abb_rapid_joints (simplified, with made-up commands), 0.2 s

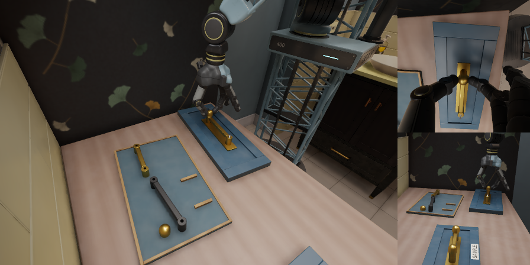R joints -37 53 -55 124 71 44 129, 579 -66 77, 0 0 -100, -96 27 0, 20, tips 0 -24 175, 30 95 176, 0 20 178, -30 105 172. Torso joints 599. Base. Camera 1058 355 461, -56 -55 -61, -73 68 5
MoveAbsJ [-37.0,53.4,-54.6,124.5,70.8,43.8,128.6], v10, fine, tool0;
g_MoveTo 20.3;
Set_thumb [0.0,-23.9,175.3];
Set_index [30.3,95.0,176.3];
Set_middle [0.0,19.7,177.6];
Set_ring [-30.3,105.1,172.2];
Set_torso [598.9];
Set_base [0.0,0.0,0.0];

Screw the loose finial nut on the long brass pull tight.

MoveAbsJ [-36.9,53.2,-54.4,124.5,70.6,43.6,127.5], v10, fine, tool0;
g_MoveTo 21.3;
Set_thumb [0.0,-24.1,175.2];
Set_index [30.3,94.9,176.4];
Set_middle [0.0,20.0,177.3];
Set_ring [-30.3,106.8,171.7];
Set_base [0.2,0.0,0.0];
